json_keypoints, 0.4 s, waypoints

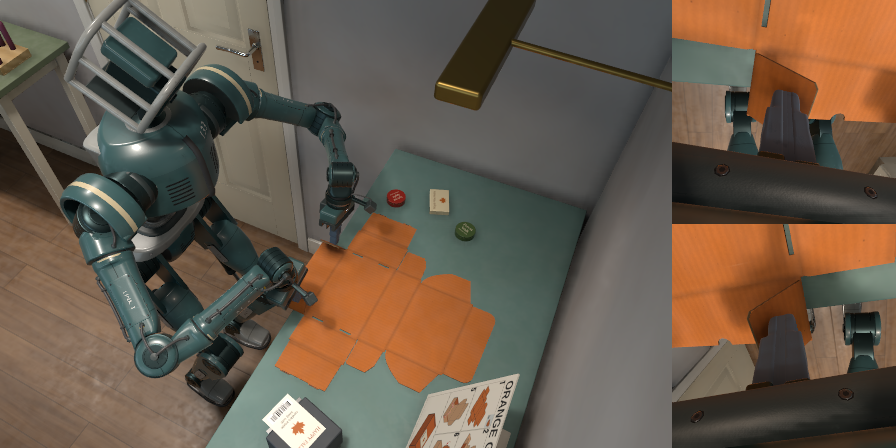R 404 -57 858, 1 25 -97, -1 -97 -25, 0. L 405 147 858, 0 -23 -97, -2 -97 23, 0. Base. Camera 867 -659 2061, -31 55 -78, 89 46 -3
{"right": {"points": [402.4, -87.0, 974.4, 404.1, -47.7, 860.5, 403.8, -67.1, 855.6]}, "left": {"points": [405.1, 174.5, 974.3, 405.0, 137.0, 859.8, 405.3, 156.4, 855.2]}, "base": [0.0, 0.0, 0.000]}

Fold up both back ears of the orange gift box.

{"right": {"points": [443.2, -126.4, 989.5, 447.2, -104.3, 871.2, 447.0, -124.1, 869.2]}, "left": {"points": [447.0, 220.4, 989.7, 448.7, 200.4, 871.0, 449.1, 220.3, 869.3]}, "base": [0.1, 0.1, 0.000]}
